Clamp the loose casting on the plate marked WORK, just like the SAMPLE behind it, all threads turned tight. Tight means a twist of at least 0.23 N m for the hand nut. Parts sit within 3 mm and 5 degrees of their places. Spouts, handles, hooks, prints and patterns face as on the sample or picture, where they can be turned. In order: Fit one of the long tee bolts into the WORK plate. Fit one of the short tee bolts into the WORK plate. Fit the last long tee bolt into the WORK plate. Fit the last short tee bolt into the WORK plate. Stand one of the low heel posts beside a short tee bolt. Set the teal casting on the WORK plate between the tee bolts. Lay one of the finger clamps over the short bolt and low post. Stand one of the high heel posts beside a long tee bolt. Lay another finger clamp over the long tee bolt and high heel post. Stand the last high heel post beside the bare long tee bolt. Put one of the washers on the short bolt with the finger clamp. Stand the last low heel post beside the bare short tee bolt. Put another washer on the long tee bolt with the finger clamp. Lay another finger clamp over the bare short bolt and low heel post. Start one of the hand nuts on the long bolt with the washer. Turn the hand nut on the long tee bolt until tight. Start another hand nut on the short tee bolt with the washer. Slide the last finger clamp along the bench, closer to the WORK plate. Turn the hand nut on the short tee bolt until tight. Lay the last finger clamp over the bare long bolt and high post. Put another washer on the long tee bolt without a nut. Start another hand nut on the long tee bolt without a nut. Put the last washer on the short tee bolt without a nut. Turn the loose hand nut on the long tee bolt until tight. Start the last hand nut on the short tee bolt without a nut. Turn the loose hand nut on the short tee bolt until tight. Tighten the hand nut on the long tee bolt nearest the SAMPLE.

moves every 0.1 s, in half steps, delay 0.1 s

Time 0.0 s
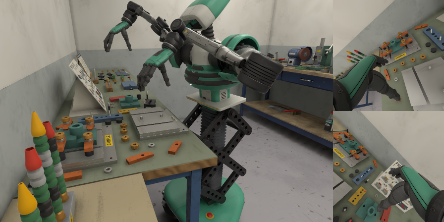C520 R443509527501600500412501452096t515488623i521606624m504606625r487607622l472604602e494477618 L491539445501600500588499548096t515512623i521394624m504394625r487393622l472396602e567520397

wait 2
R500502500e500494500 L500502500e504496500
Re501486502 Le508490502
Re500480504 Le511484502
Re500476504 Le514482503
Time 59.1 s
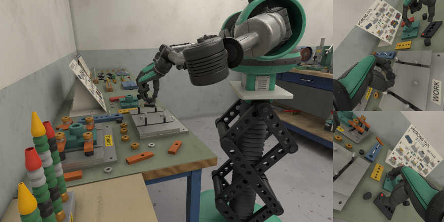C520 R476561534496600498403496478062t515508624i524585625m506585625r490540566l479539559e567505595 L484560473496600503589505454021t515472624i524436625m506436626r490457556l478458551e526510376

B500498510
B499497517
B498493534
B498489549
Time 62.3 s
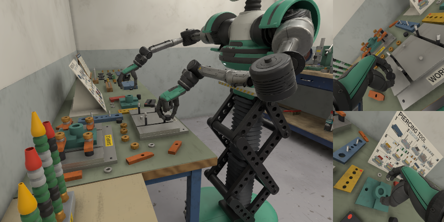C520 R447565552495600498401495484062t515508624i524585625m506585625r490540566l479539559e541495604 L504573454495600499599505514021t515472625i524436625m506436626r490457556l478458551e568521380

R498518501
R502510499500502500500
hold
hold
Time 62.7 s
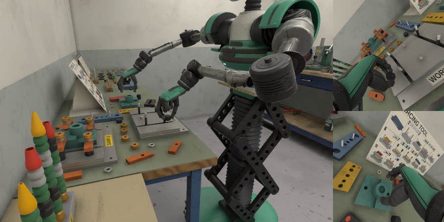C520 R446570554495600500401495488062t515508624i524585625m506585625r490540566l479539559e540497603 L504573454495600499599505514021t515472625i524436625m506436626r490457556l478458551e568521380

R500500500
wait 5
R502498499 L502500499
hold
hold
R500500500
L500498500
R500504500 L500502500
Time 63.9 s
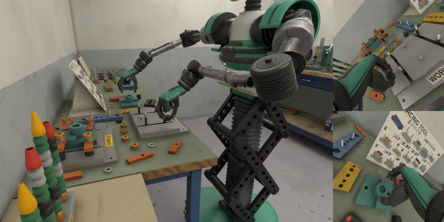C520 R447570554495600500401495488062t515508624i524585625m506585625r490540566l479539559e540497603 L504573454495600499599505514021t515472624i524436625m506436626r490457556l478458551e568521380

R500512500500498500500 L499508498
R500524500 L501516497
R500534500 L502522499
R499534498 L500524500
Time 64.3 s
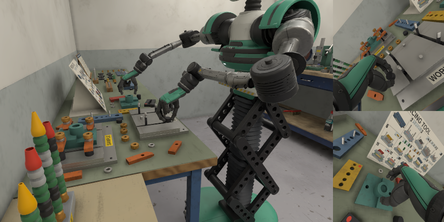C520 R447575554496600500401495487062t515508624i524585625m506585625r490540566l479539559e539498603 L504577453495600499599505514021t515472625i524436625m506436626r490457556l478458551e569522380

R500528500 L501520502
R500520500 L500512500
R500514500 L500508500
R500508500 L500506500t500494498i499503499m500503499
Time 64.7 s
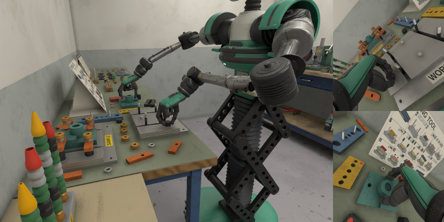C520 R446580554496600500401495487062t515508624i524585625m506585625r490540566l479539559e538500602 L504580453495600499599505514021t515472625i524436625m506436626r490457556l478458551e569523381

R500504500 Lt500499500i500501500m500501500
L502500499t500501500i500499500m500499500
Lt500501500i500498500m500498500
Lt500502500i500497500m500497500
Lt500503500i500497500m500497500
